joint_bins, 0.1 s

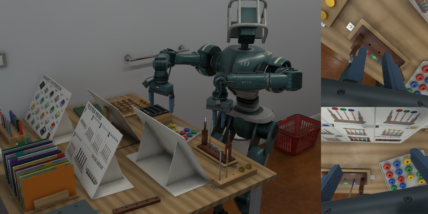R joints 102 11 -89 49 -83 100 -141, 592 -96 266, -1 0 -100, 0 -100 0, 110. L joints 108 35 -102 96 104 -87 -107, 474 148 212, 1 1 -100, 24 -97 -1, 26. Torso joints 398. Base. Camera 1906 1060 994, -69 -61 -38, -66 75 -1

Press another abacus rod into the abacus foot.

128 128 128 128 128 128 128 255 125 130 128 115 126 126 113 61 128 128 128 128
